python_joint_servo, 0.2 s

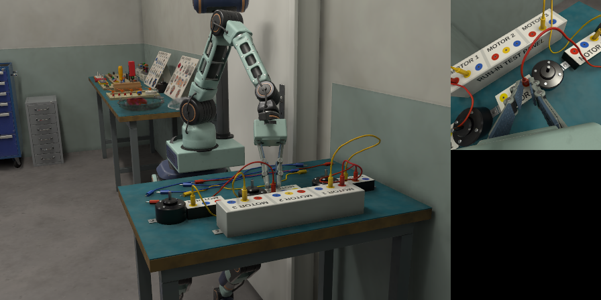R joints -31 22 -20 112 -42 19 70, 623 52 885, 59 -20 -78, -32 -95 0, 18. Torso joints 218. Base. Camera 1827 -480 1333, -92 30 -26, 32 95 -2
arm.servo_j([-0.536, 0.387, -0.345, 1.948, -0.733, 0.333, 1.221])
arm.gripper.move(0.018)
torso.move(0.218)
base.move(0.000, 0.000, 0.000)

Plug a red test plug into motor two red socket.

arm.servo_j([-0.536, 0.387, -0.344, 1.948, -0.733, 0.334, 1.220])
arm.gripper.move(0.026)
